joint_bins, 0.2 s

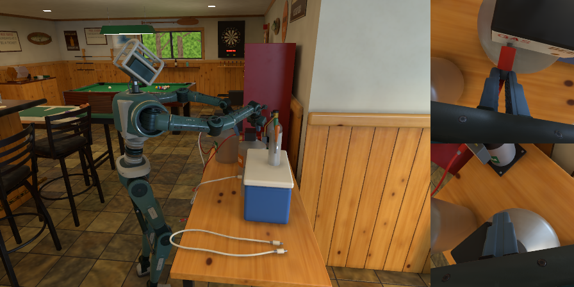R joints 78 20 -57 45 75 -68 -9, 726 -167 1095, 46 38 -81, 47 -87 -14, 0. L joints 96 -6 -103 50 95 -61 22, 614 -100 1063, 32 -23 -92, -57 -82 0, 10. Torso joints 485. Base. Camera -209 -1473 1605, 41 84 -36, 90 -44 -1

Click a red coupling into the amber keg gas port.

128 128 128 128 128 128 128 1 128 128 128 128 128 128 128 0 128 128 128 128
